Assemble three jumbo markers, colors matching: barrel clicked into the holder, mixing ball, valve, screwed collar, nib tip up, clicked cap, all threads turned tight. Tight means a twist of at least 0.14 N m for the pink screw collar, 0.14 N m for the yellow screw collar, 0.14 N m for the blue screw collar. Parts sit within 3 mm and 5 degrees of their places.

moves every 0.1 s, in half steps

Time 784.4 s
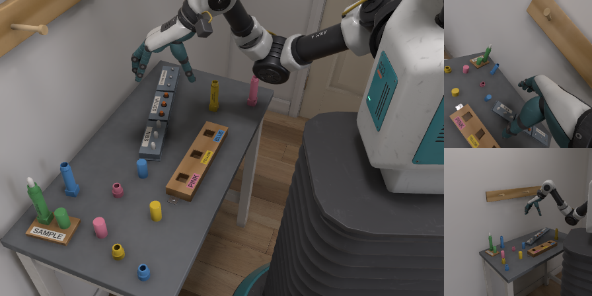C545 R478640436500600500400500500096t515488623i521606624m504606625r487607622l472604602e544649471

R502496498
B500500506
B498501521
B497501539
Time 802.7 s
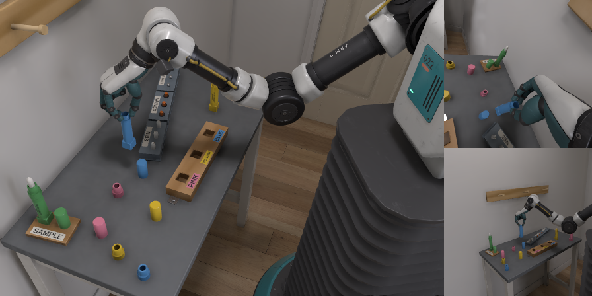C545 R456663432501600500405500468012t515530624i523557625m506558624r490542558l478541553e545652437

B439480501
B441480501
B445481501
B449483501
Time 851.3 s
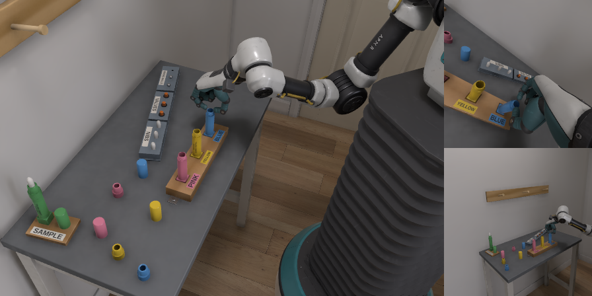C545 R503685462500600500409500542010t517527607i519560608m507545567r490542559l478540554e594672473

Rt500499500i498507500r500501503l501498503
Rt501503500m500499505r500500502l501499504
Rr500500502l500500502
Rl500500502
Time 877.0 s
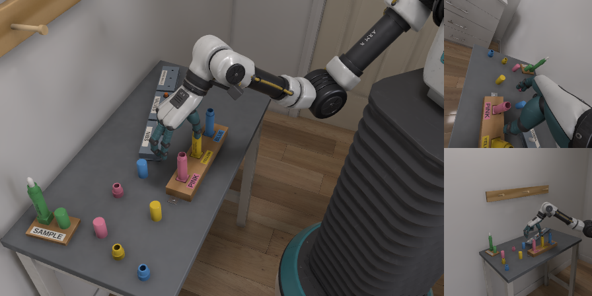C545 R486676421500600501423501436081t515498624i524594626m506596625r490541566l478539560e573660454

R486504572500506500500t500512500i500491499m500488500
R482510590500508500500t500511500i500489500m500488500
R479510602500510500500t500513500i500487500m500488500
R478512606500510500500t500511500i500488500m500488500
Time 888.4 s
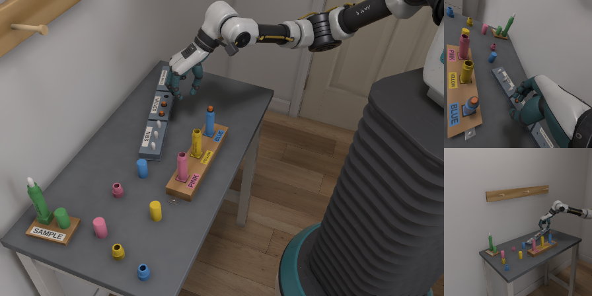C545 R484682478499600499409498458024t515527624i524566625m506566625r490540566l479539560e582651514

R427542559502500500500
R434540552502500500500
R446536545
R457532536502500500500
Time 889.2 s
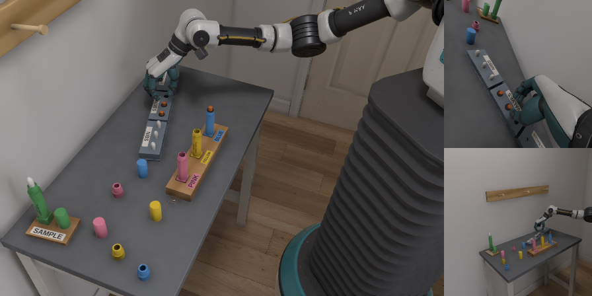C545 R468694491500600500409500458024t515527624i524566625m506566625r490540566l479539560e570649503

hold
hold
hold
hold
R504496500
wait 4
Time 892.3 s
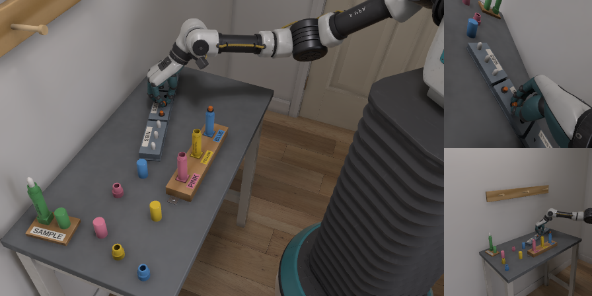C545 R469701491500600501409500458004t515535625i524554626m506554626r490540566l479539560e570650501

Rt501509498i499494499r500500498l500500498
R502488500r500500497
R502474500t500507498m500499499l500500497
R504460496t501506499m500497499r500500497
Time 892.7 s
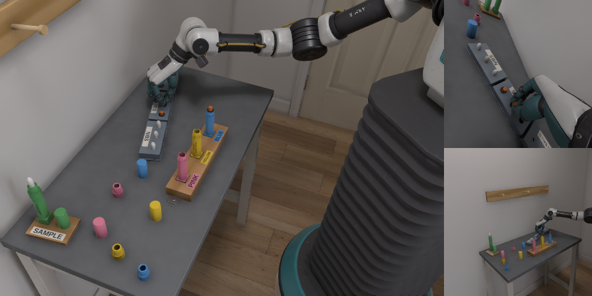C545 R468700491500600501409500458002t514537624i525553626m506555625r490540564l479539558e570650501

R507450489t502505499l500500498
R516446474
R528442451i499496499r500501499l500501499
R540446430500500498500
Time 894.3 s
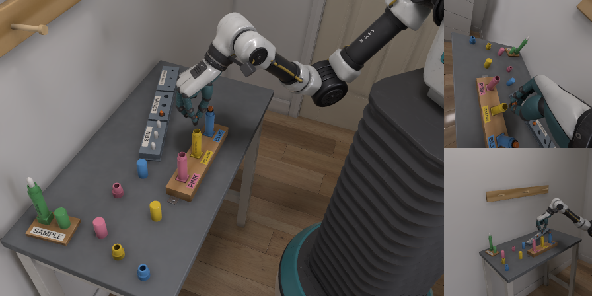C545 R495671441500600500409500458001t515537625i525553626m506555625r490542559l479540554e580665471

hold
R504498498
hold
hold
R504498500500500502500
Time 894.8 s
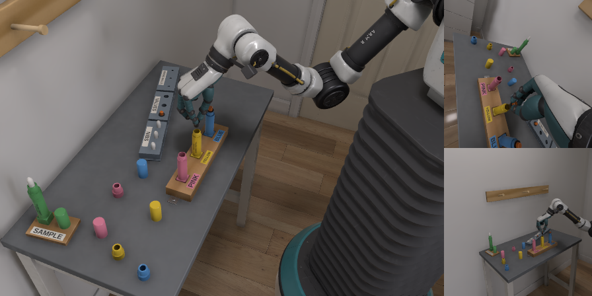C545 R495671440500600500409501458001t515537625i525553626m506555625r490542559l479540554e581666470

R506502499503500506500
R506506499
R504510498
R502514498
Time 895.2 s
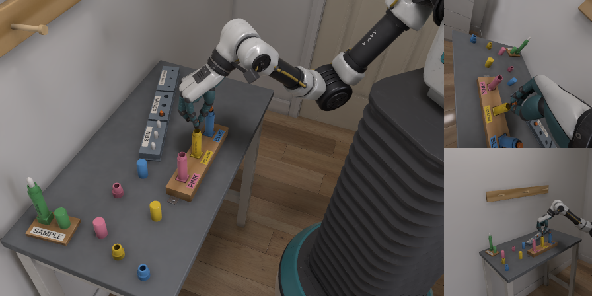C545 R496673440498600502409499458001t515537625i525553626m506555625r490542559l479540554e583667470

R502520500
R502520500
R504520500
R504514498
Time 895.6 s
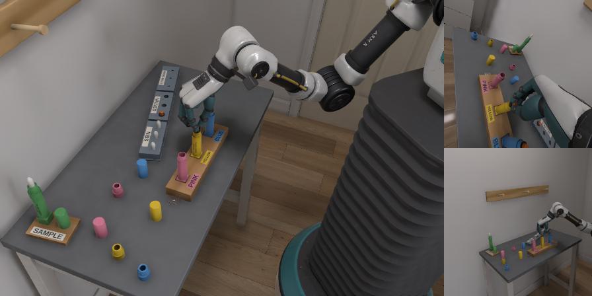C545 R496678440498600502409499458001t515537625i525553626m506555625r490542559l479540554e585668470

R502510498
R502504500
hold
hold
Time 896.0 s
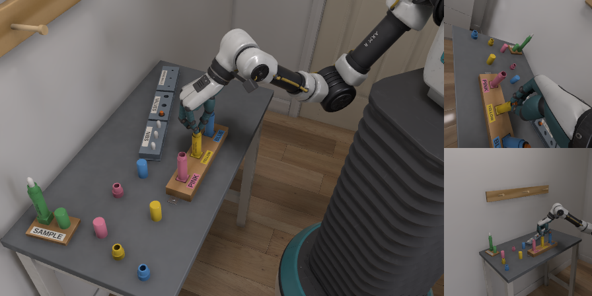C545 R496679440498600502409499458001t515537625i524553626m506554625r490542559l479540554e586668470

hold
Rt502504499i499498499m500499499
Rt500501500i500499500m500499500
Rt500498500i500502500m500502500
Rt500496500i500504500m500505500
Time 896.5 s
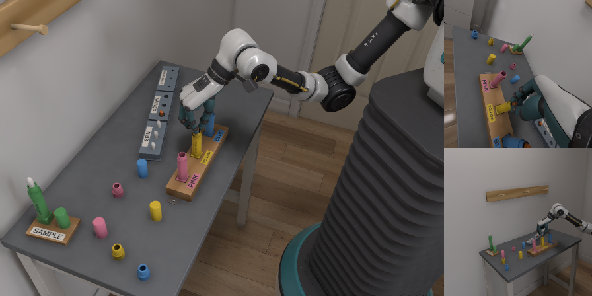C545 R496679440498600502409499458003t514536625i525554626m506555625r490542559l479540554e586668471

Rt500490500i500513500m500511500r500500502l500500501
Rt501490500i500517499m500513500l500499502
R502496498t501494500i499510499m500508500
Rt500499499i499502499m500502500r499500502l500500502
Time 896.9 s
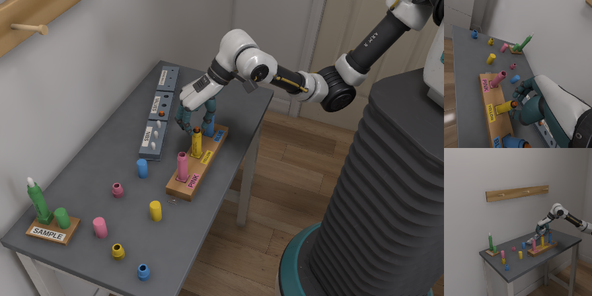C545 R496680440498600502409499458026t515527625i524569625m506567625r491541561l479539555e586668470

Rl500500502
Rr500500502
Rr500500502l500500502
Rr500500502
R502488500l500500502
R502474500r500499501
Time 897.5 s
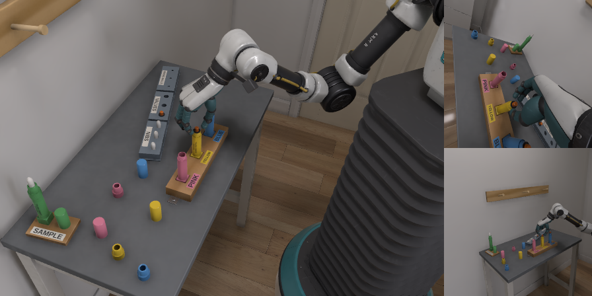C545 R496679440498600502409499458024t515528624i524566625m506566625r490541565l478540559e585668470

R498466504500498500500r500499501
R491470515500496500500
R479484532500494500500
R465502553500490500500r500500501
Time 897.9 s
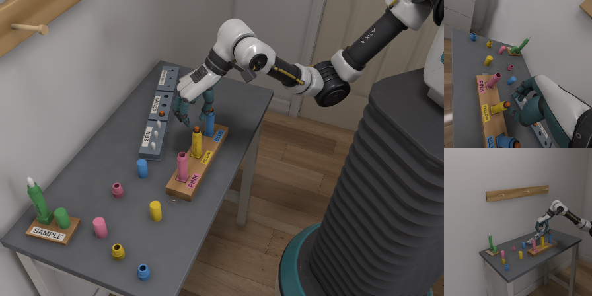C545 R494674443498600502410499456024t515528624i524566625m506566625r490540565l478539560e581666475

R452518569500488498500
R445530579498486498500
R441536584498484500500
R442540586498484500500
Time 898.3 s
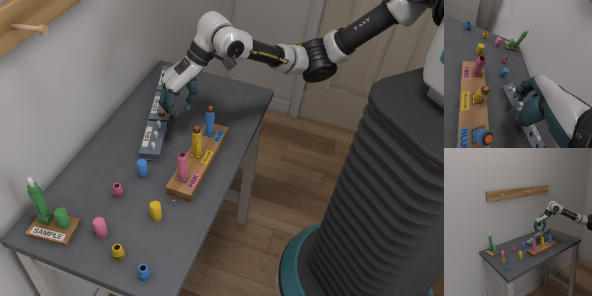C545 R483680459499600501415500447024t515528624i524566625m506566625r490540566l478540560e575658492

R445540579498484500500
R447540575500486500500
R456538564500488500500
R465532551500490500500
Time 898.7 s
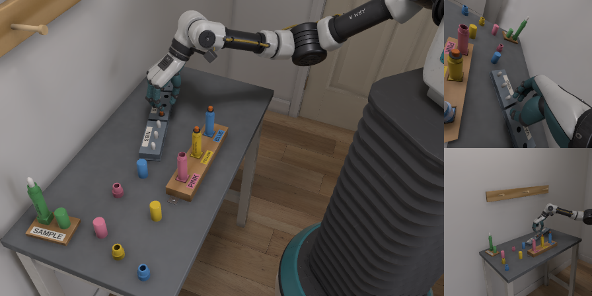C545 R472689474500600500421500439024t515528624i524566625m506566625r490540566l478540560e568651497

R477526536500492502500
R488518519500496502500
R497512508500498500500
hold
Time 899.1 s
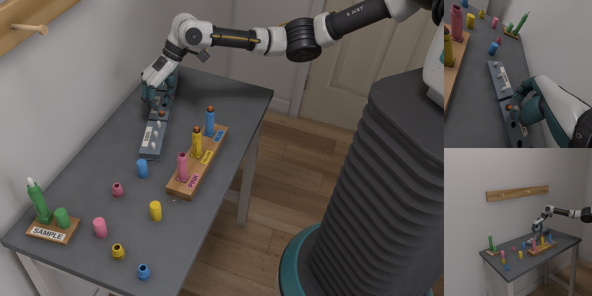C545 R468694480500600500423500436024t515528624i524566625m506566625r490540566l478540560e565648496

hold
hold
R502498500
R502500502502500502500
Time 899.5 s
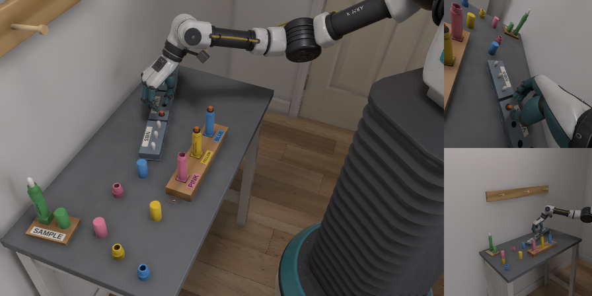C545 R468695480500600500423500436024t515528624i524566625m506566625r490540566l478540560e565648496

R502506502
R502512500
R504520500
R502522498
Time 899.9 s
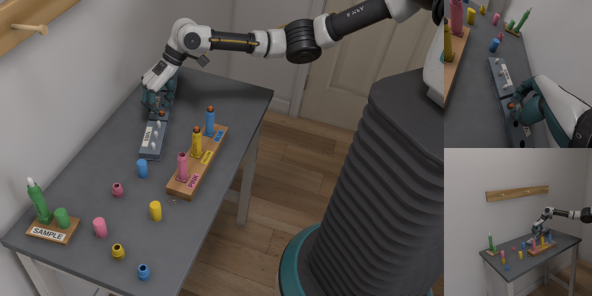C545 R468698480500600500423500436024t515528624i524566625m506566625r490540566l478540560e565648495

R504520500
R502512500
R502506500
hold
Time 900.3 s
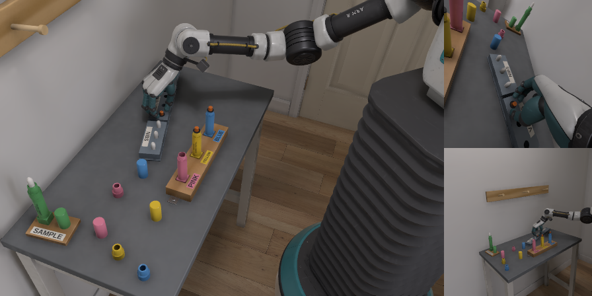C545 R468701480500600500423500436024t515528624i524566625m506566625r490540566l478540560e565649494

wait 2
Rt500504500i500496500m500495500
hold
Ri500496500m500495500
Rt500503500i500496500m500495500
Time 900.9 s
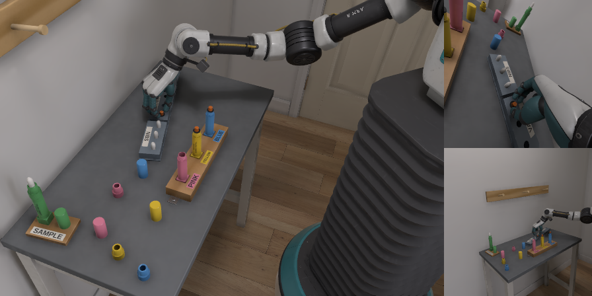C545 R468701480500600501423500436016t515531624i524563625m506562625r490540566l478540560e565649494

Rt500503500i500496500m500495500
Rt500503500i500495500m500495500
Rt500503500i500495500m500495500
Rt500503500i500495500m500495500
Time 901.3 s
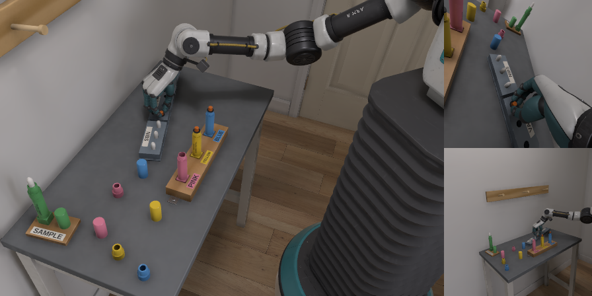C545 R468701480500600501423500436007t515534624i524557625m506556626r490540566l478540560e565649494

Rt500504500i500495500m500499500
Rt500501500i500499500m500499499
Rt501505498i499498499m500497498r500500499l501500499
Ri499499499r500500497l501500498
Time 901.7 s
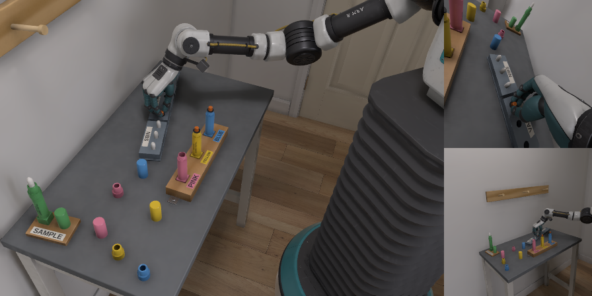C545 R468701480500600500423500436005t515535624i524556626m506554625r490540566l478540559e565649494

R504488500t501505499i499497499m500497499l501500497
R504472500i499496499r500500497
R503456494t501503500r500500497l500500498
R507446485r500501498
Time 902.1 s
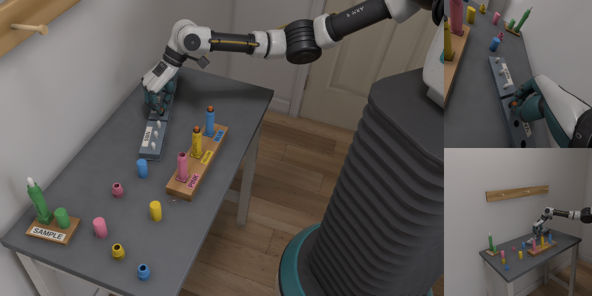C545 R468697480500600500423500436003t515536624i524556626m506552624r490540562l479540556e565649495

R515444466
R525444440
R532448413
R535448398
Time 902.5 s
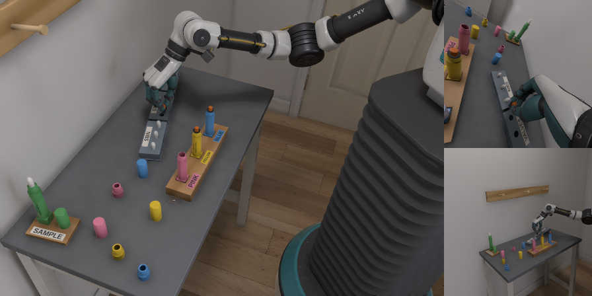C545 R472687469499600501423500436003t515536625i524555626m506552624r490541561l479540556e567651494

R539454394t501506498i499496498m500499500r500500499l500501499
R538458392m500498500
R538460392i499495499r500501498l500501498
R536458392
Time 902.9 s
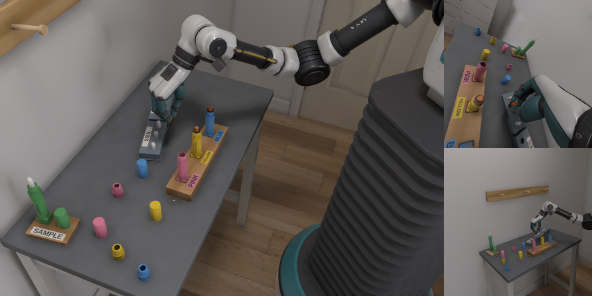C545 R478680450500600501423500436002t515536624i524556625m506552625r490541561l478540555e569657480

R537458394
R537462398i499495498
R534470409t501504499i499496498m500499500
R527478425r500499501l501499501
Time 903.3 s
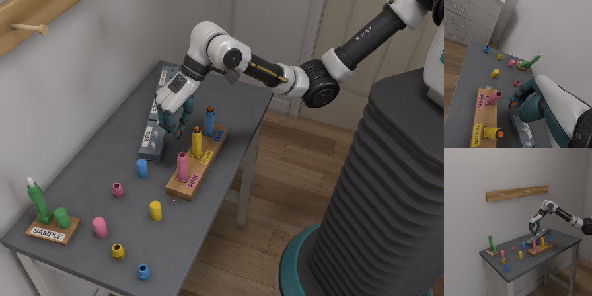C545 R485672427500600500423500436002t515536624i524555626m506551625r490542559l478541554e571659461

R521488446
R515496465
R508502481
R503502492
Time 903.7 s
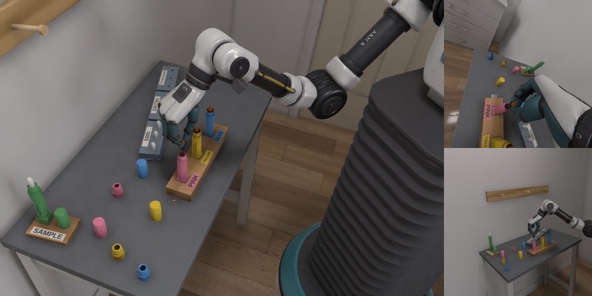C545 R488671419500600501423500436002t515536624i524555626m506551625r490541560l479540555e573659452

hold
hold
hold
R502498502494500505500
R500500504491500507500
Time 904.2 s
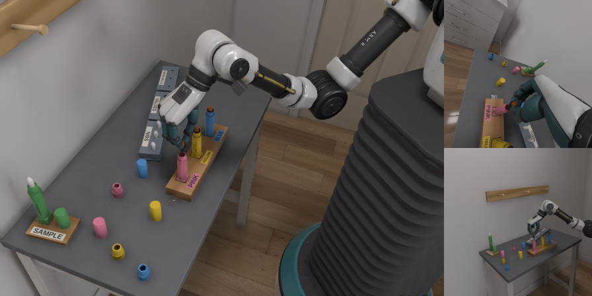C545 R488671419499600499423499436002t515536624i524555626m506551625r490541560l479540555e574660453

R500506504
R500510502496500502500
R502516500
R504518500
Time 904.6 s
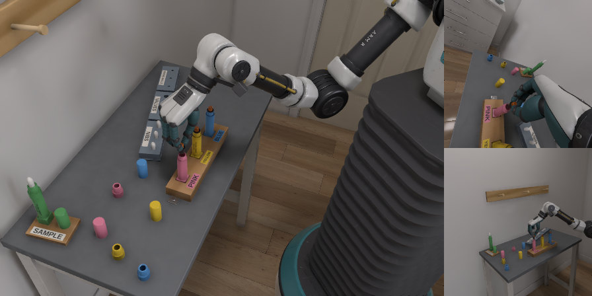C545 R487674419497600496424495436002t515536624i524555626m506551625r490541560l479540555e575661456

R504520500
R504520498
R502514498
R502510500
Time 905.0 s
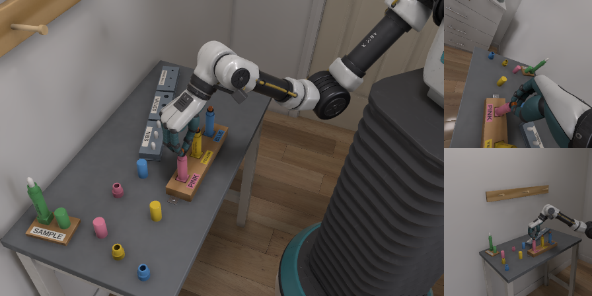C545 R488678419497600496423495436002t515536624i524555626m506551625r490541560l479540555e577662456

hold
hold
hold
Rt501502499i500498499
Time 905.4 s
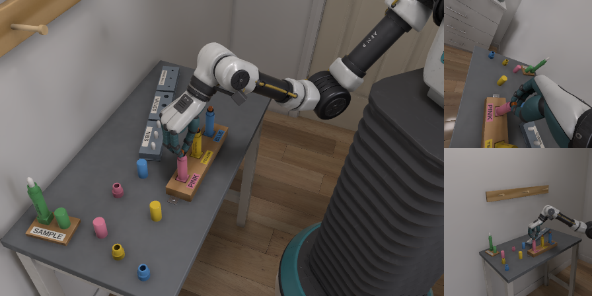C545 R487679419497600496424495436002t515536624i524555626m506551625r490541560l479540555e577663456

Rt500499500i500499500
Rt500498500i500502500m500502500
Rt500496500i500504500m500505500
Rt500490500i501511500m500516500r500500501l500500501
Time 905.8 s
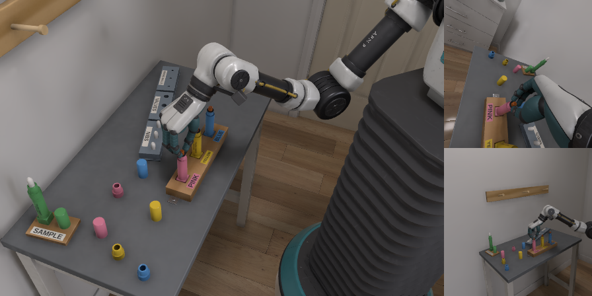C545 R487679419497600496423495436006t514533624i524557626m506553625r490541560l479540555e577663456

Rt500484500i500518500m500523500r500500502l500500502
Rt500489500i499514500m500518500r500500503l500499503
Rm500509500r500500503
Ri500502500l500500502
Rr500500502l500500502
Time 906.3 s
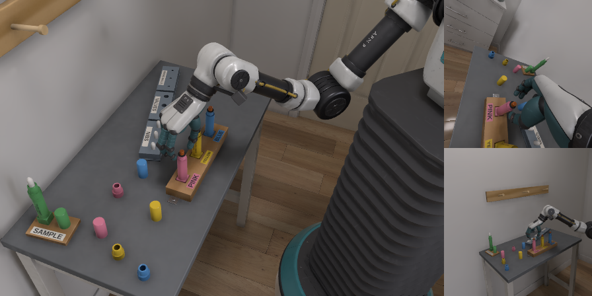C545 R487679420497600496423495436039t514520624i524574626m506574625r490541564l478539558e577663456

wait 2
Rr500499501
hold
R502490498
R502476498
R502468500500496500500t501500500
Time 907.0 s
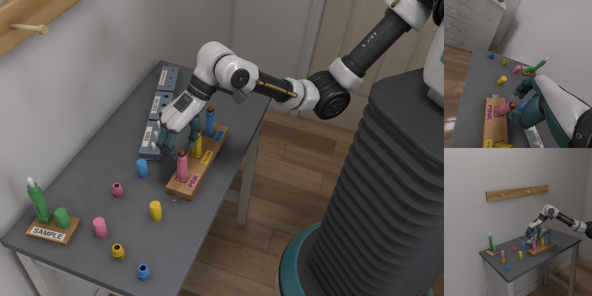C545 R487678419497600496423495436039t514520624i524574626m506574625r490540566l478539559e577662456

R502472502502488500500
R498478504502480500500
R493476507502476498500
R491476511502474498500
